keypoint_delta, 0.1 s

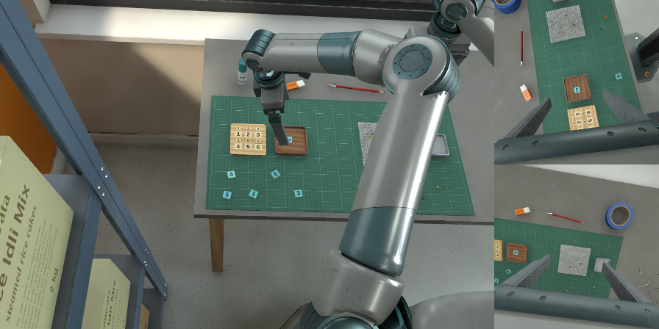R 462 854 678, 0 100 0, 100 0 0, 128. L 150 946 616, 30 95 -1, -5 0 -100, 128. Camera 1061, 5 89 45, 100 -6 0

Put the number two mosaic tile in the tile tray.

done
